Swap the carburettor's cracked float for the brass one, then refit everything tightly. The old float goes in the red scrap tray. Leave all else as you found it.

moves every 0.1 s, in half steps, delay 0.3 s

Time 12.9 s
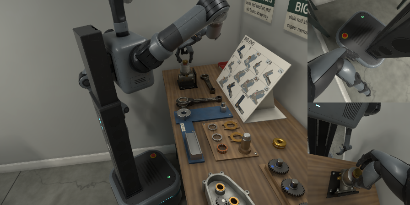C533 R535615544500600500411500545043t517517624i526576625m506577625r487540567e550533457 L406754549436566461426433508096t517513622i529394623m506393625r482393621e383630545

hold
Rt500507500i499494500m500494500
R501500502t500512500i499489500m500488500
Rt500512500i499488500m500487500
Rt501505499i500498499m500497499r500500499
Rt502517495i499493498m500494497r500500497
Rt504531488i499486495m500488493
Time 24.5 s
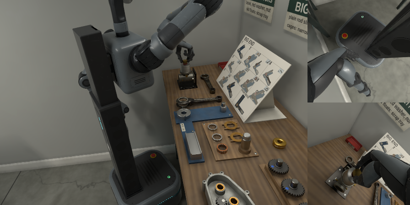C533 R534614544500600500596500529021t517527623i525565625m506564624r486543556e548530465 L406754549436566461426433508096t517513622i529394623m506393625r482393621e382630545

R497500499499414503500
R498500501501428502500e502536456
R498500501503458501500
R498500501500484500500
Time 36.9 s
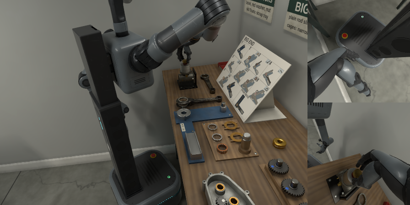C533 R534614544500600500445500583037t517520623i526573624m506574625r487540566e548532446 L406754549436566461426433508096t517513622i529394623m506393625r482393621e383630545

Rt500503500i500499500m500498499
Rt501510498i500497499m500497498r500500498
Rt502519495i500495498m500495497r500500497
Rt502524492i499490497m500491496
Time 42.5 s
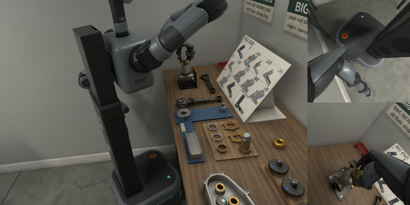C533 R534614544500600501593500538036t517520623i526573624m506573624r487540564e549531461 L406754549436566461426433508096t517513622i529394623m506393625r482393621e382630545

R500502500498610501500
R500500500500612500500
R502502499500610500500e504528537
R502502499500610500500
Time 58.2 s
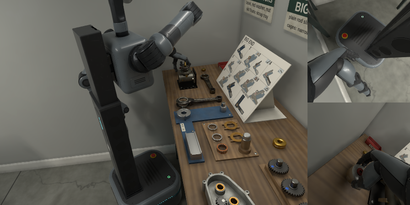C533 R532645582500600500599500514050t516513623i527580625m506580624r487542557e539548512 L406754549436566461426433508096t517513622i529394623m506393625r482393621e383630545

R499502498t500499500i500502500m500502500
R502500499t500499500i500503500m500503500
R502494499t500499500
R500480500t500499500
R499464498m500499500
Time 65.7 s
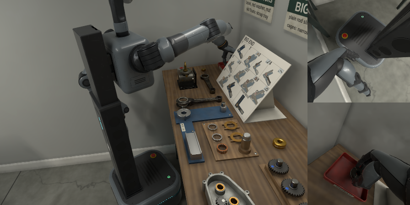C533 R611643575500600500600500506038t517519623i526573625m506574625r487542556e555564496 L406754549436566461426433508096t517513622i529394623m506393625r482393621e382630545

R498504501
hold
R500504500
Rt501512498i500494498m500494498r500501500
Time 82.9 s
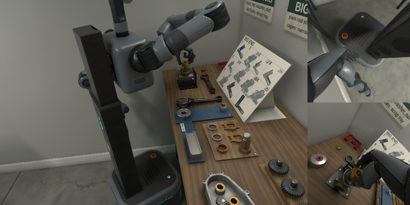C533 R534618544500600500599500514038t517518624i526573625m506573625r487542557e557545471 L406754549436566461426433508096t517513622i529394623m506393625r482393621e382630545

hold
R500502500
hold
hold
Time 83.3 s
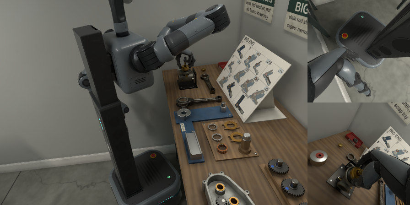C533 R534624544500600500599500514038t517518624i526573625m506573625r487542557e558547473 L406754549436566461426433508096t517513622i529394623m506393625r482393621e382630545

Rt500508499i500496500m500496499
R500500500t501500500i500499500m500499500
Rt500499500i500501500m500501500
R500500500t500499500i500502500m500502500
R500498500t500498500i500502500m500502500
R500492500t500498500i500503500m500503500
R500478500t500492500i501508500m500509500r500499504
R500464500t500488500i501513500m500513500r500499505
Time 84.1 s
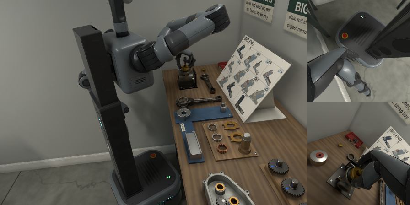C533 R534624544500600500599500514042t517516624i526575625m506575625r487542557e558547473 L406754549436566461426433508096t517513622i529394623m506393625r482393621e382630545

R500450500t500491500r500499505
R501446502r500499505
R499462513r500499505
R498486529
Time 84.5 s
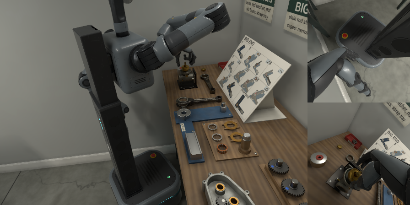C533 R534619544500600500599500514062t517507624i527585625m506586625r487541561e557545471 L406754549436566461426433508096t517513622i529394623m506393625r482393621e382630545

R496512551
R496532566e493512569
R493548582e488520584
R494554588
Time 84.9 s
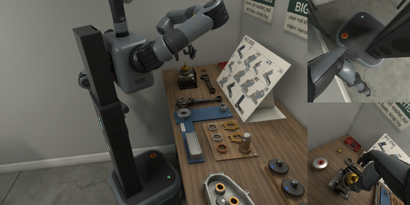C533 R534612548500600500599500514068t517504624i527589625m506589625r487540566e556542472 L406754549436566461426433508096t517513622i529394623m506393625r482393621e382630545

R492556585
R494552578
R495544564
R495536553
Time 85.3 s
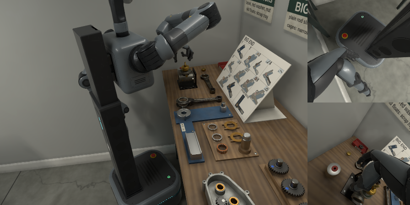C533 R533622566500600499599500514068t517504624i527589625m506589625r487540566e553547489 L406754549436566461426433508096t517513622i529394623m506393625r482393621e382630545

R497526537
R499518524
R498510511
hold
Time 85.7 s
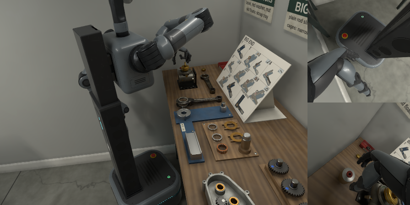C533 R532631579500600499599500514068t517504624i527589625m506589625r487540566e549554503 L406754549436566461426433508096t517513622i529394623m506393625r482393621e382630545

hold
hold
hold
hold
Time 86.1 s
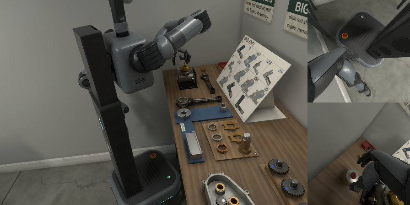C533 R532633582500600500599500514068t517504624i527589625m506589625r487540566e547556506 L406754549436566461426433508096t517513622i529394623m506393625r482393621e382630545

hold
R502516499
R502532499
R502544499
R502546499
R499542498
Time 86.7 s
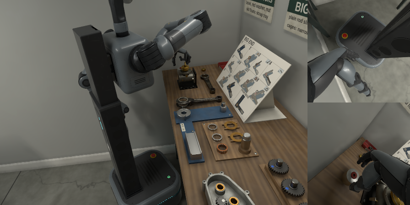C533 R532636581500600500599500514068t517504624i527589625m506589625r487540566e548556506 L406754549436566461426433508096t517513622i529394623m506393625r482393621e382630545

R498528501
R500514500
hold
hold
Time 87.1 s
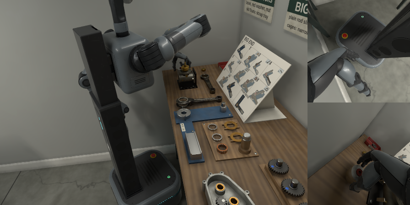C533 R532644581500600500599500514068t517504624i527589625m506589625r487540566e547561508 L406754549436566461426433508096t517513622i529394623m506393625r482393621e382630545

hold
Rt500505500i500495500m500495500
hold
Rt500505500m500495500
Rt500504500i500495500m500495500
Rt500504500i500495500m500495500
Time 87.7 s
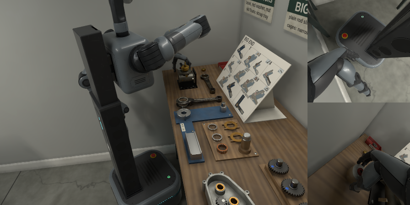C533 R532646581500600500599500514066t517505624i527588625m506588625r487540566e547562508 L406754549436566461426433508096t517513622i529394623m506393625r482393621e382630545

Rt500504500i500495500m500494500
Rt500499500i500495500m500500499
Rt500502500i500499500m500498499
Rt500511499i500496499m500495498r500501498
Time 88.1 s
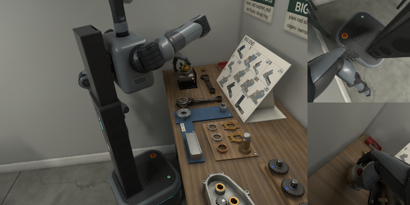C533 R532646581500600500599500514054t517511624i527581625m506582625r487540566e547562508 L406754549436566461426433508096t517513622i529394623m506393625r482393621e382630545

Rt501519498i500493499m500491498r500500497
R499490498t501521497i499491499m500490498
R499474498t502521497i499490499m500489498r500500497
R500452496r500500497
R502432489r500500497
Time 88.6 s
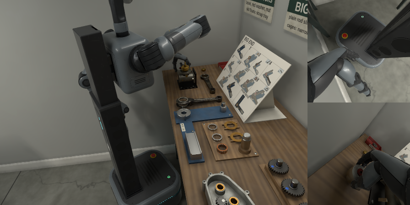C533 R532645581500600500599500514051t517512624i526579624m506580624r487540564e547562508 L406754549436566461426433508096t517513622i529394623m506393625r482393621e382630545

R504418477m500489498r500500497
R504412460
R505410447i499490499r500501497
R505414436
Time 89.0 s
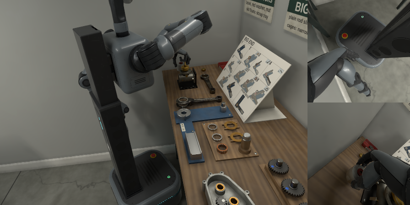C533 R532634580500600500599500514050t517512623i526579625m506580624r487540561e548557505 L406754549436566461426433508096t517513622i529394623m506393625r482393621e382630545

R506424427
R507430420r500501499
R507442420
R506454422
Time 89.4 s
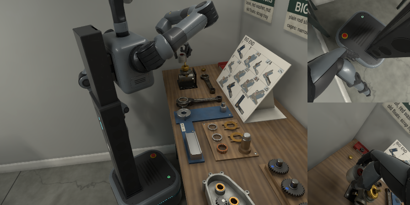C533 R533615568500600500599500514050t517512623i526579625m506580624r487541558e551546493 L406754549436566461426433508096t517513622i529394623m506393625r482393621e382630545

R504472434
R504490445
R503512463
R502534482
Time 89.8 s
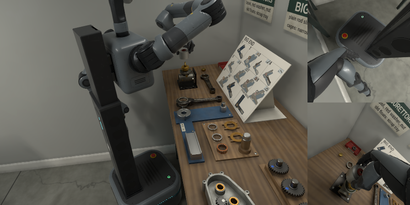C533 R534604551500600501599500514050t517512623i526579625m506580624r487542557e554539475 L406754549436566461426433508096t517513622i529394623m506393625r482393621e382630545

R500548494
R500550500
R500542500
R500532500
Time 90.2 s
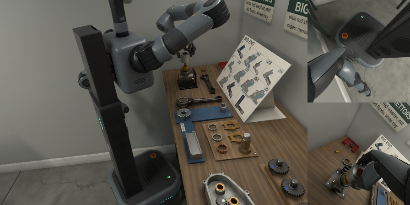C533 R535608544500600500599500514050t517512623i526579625m506580624r487542557e555540467 L406754549436566461426433508096t517513622i529394623m506393625r482393621e382630545

R500520500
hold
hold
hold
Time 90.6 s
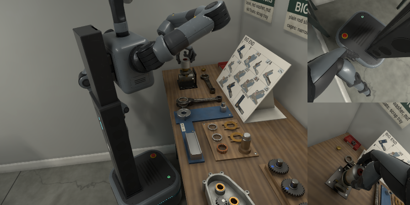C533 R535616544500600500599500514050t517512623i526579625m506580624r487542557e556544470 L406754549436566461426433508096t517513622i529394623m506393625r482393621e382630545

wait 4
R498500501
R497504503
R499516503
R500526500
R500526500
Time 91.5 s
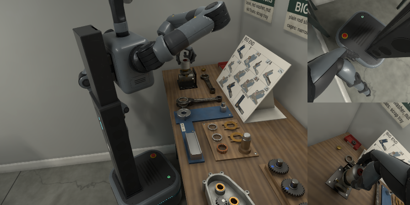C533 R535617544500600500599500514050t517512623i526579625m506580624r487542557e557544470 L406754549436566461426433508096t517513622i529394623m506393625r482393621e382630545

R498522501
R500512500
R498506501
R499506503501500502500
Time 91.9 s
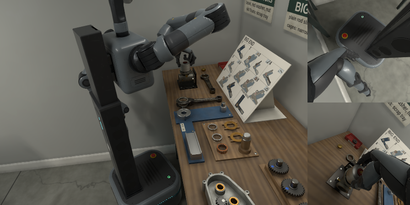C533 R534621544500600500599500514050t517512623i526579625m506580624r487542557e557546472 L406754549436566461426433508096t517513622i529394623m506393625r482393621e382630545

hold
hold
R499504503t503516498i499493499m500491498r500501499
R499502503t501505500i500497500m500497500r500501500
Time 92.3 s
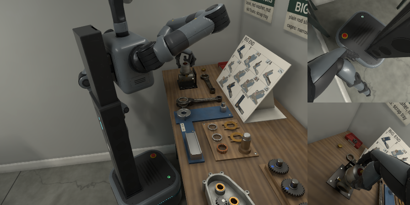C533 R534623544500600500599500513050t516512623i526579625m506580624r487542557e557547472 L406754549436566461426433508096t517513622i529394623m506393625r482393621e382630545

Rt500499500i500501500m500501500r500499500
Rt500499500i500501500m500501500r500499501
R498500501t500499500i500502500m500502500
R500494500t500498500i500502500m500502500
R500480500t500495500i501507500m500505500r500500501
R500464500500498500500t501495500i501507500m500506500r500499505
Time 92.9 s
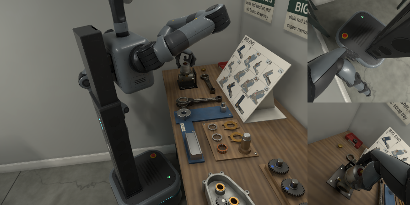C533 R534623544500600500599500513054t516511623i527580625m506582625r487542557e558547472 L406754549436566461426433508096t517513622i529394623m506393625r482393621e382630545

R500450500500492500500m500504500r500498506
R501442502500484500500r500499506
R510450509500480500500r500500505
R521466520500480500500
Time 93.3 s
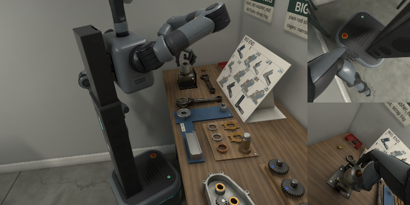C533 R534619545500600500599500514063t516507623i527586625m506586625r487541559e557545471 L406754549436566461426433508096t517513622i529394623m506393625r482393621e382630545

R536488537500480500500r500500502
R546508553500478500500
R554528563500478500500
R560540567500480500500
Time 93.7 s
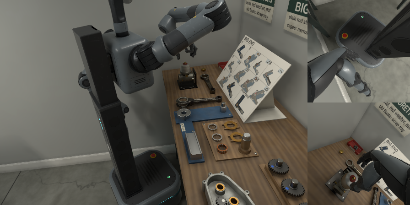C533 R536608546500600500596500527066t517505623i527588625m506588625r487540566e556542464 L406754549436566461426433508096t517513622i529394623m506393625r482393621e382630545

R562550566500480500500
R560554567502478499500
R557556564502478499500
R554558563502480499500
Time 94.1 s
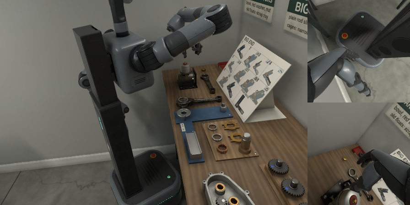C533 R548613559500600499591500542066t517505623i527588625m506588625r487540566e558547468 L406754549436566461426433508096t517513622i529394623m506393625r482393621e382630545

R550558558502480499500
R545556549502480499500
R537548539503478501500
R527540530503478501500
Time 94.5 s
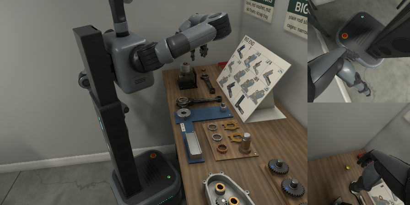C533 R561624573500600499583500555066t517505623i527588625m506588625r487540566e560556474 L406754549436566461426433508096t517513622i529394623m506393625r482393621e382630545

R517532521502480499500
R509522512502482499500
R504512505502488499500
hold
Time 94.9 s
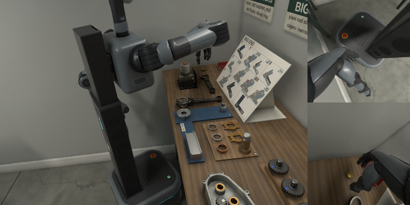C533 R569634582500600500573501568066t517505623i527588625m506588625r487540566e561564479 L406754549436566461426433508096t517513622i529394623m506393625r482393621e382630545

hold
hold
hold
hold
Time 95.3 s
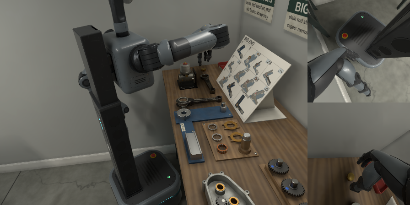C533 R570637583500600500567500574066t517505623i527588625m506588625r487540566e562567479 L406754549436566461426433508096t517513622i529394623m506393625r482393621e382630545

hold
R498516501t500506500i499494500m500494500
R498534501t500512500i499489500m500489500
R498546501t500503500i500497500m500495500
R500548500t500506500i500498500m500498500r500500499
R499540498t500501500i500498500m500498500r500500501
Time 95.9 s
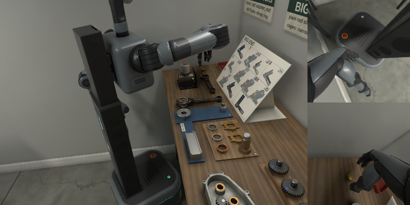C533 R570638583500600501567499574064t517506623i527587625m506587625r487540566e562567479 L406754549436566461426433508096t517513622i529394623m506393625r482393621e382630545

R500528500t500504500i500495500m500495500
R500514500t500504500i500495500r500500501
Rt500504500i500498500m500498500r500500499
Rt501512499i500495500m500495499r500500497
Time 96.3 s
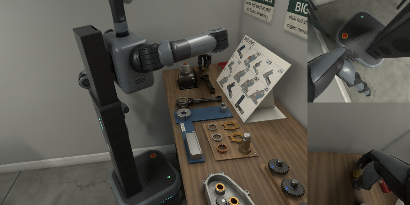C533 R570648583500600500567500574050t517514624i527581625m506580625r487540566e562572481 L406754549436566461426433508096t517513622i529394623m506393625r482393621e382630545

Rt500501500i500499500m500499500r500500499
Rr500500501
hold
Rt500505500i499493500m500494500
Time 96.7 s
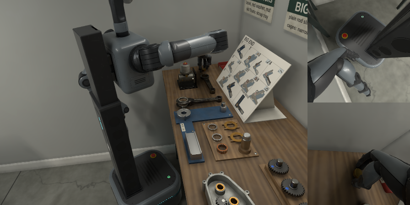C533 R570650583500600500567500574040t517519623i526576625m506575624r487540566e562573481 L406754549436566461426433508096t517513622i529394623m506393625r482393621e382630545

Rt500512500i499488500m500488500
Rt500503500i500497500m500498500
Rt500508499i500497499m500497499r500500499
Rt501515496i500493498m500494497r500500497
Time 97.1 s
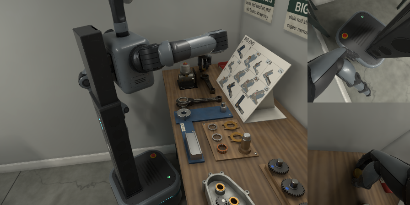C533 R570650583500600500567500574038t517519624i526574625m506574625r487540567e562573481 L406754549436566461426433508096t517513622i529394623m506393625r482393621e382630545

Rt502526492i499487497m500487496
Ri499487497m500487496r500500497
Rt503523492i499487496r500500497
R500490500498498501500r500500497
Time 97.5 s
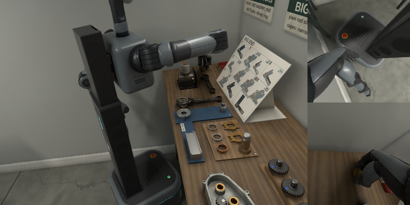C533 R570650583500600500567500574023t517528623i525567624m506568624r487540566e562573481 L406754549436566461426433508096t517513622i529394623m506393625r482393621e382630545

R499474498498494501500m500488495r500500497
R491456488500488500500r500500497
R476444473500484500500
R462434457500482500500r500501497
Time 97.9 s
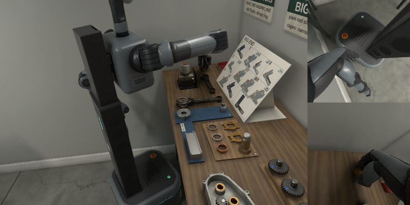C533 R570649583500600500567500574020t516529623i525566624m506566624r487540562e562572481 L406754549436566461426433508096t517513622i529394623m506393625r482393621e382630545

R453426445500482500500
R446426439501480502500
R446428437499480503500t504524492r500501499e493456428
R446428437498482501500e488456432
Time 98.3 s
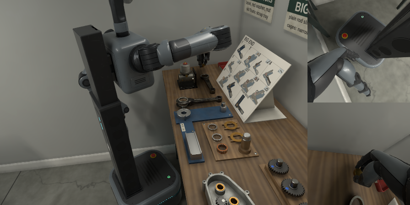C533 R566638578500600500558500581020t516529623i525566624m506566624r487541559e563566473 L406754549436566461426433508096t517513622i529394623m506393625r482393621e382630545

R443428436498482501500e484462431
R440432435498480501500
R442436434499480503500
R446444437501482502500
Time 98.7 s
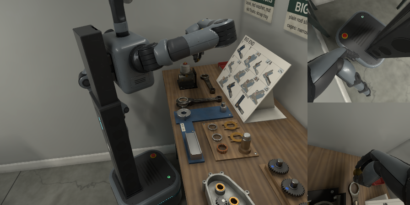C533 R554622565500600501547499588020t516529623i525566624m506566624r487542557e561557458 L406754549436566461426433508096t517513622i529394623m506393625r482393621e382630545

R452456443498482501500
R458472454498480501500
R467490466499480503500
R481506478499484503500
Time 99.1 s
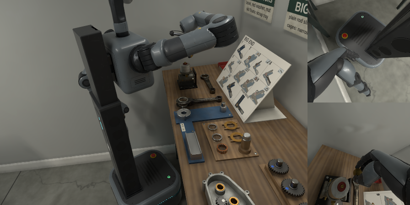C533 R542609551500600501534499594020t516529623i525566624m506566624r487542557e556552443 L406754549436566461426433508096t517513622i529394623m506393625r482393621e382630545

R492516490498488501500
R497518499500492500500
hold
R500502500
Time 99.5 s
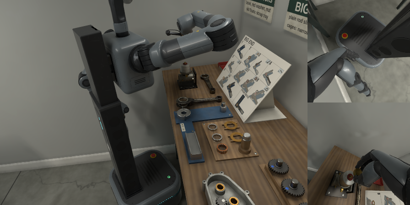C533 R535606543500600500521500598020t516529623i525566624m506566624r487542557e553552434 L406754549436566461426433508096t517513622i529394623m506393625r482393621e382630545

hold
hold
hold
hold
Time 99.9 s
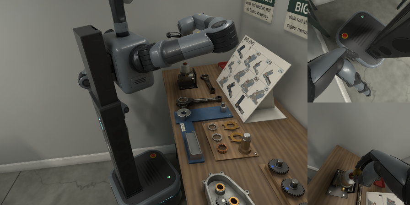C533 R534608543500600500517500599020t516529623i525566624m506566624r487542557e554553434 L406754549436566461426433508096t517513622i529394623m506393625r482393621e382630545

hold
R498514501
R496526501
R496528501e505502507
R498522501500502500500
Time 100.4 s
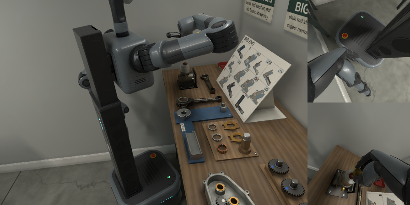C533 R534609543500600500517500598020t516529623i525566624m506566624r487542557e554553434 L406754549436566461426433508096t517513622i529394623m506393625r482393621e382630545

R500512500500512500500
R503504501500526500500
R501504502498554501500
R501504502498580501500
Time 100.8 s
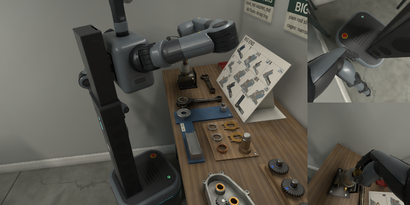C533 R534614543500600500519500598020t516528623i525565624m506566624r487542557e554554435 L406754549436566461426433508096t517513622i529394623m506393625r482393621e382629545

R501502502499596498500e512462586
R501502502499606498500
R501502502499612498500
R503502503499614498500e498480632
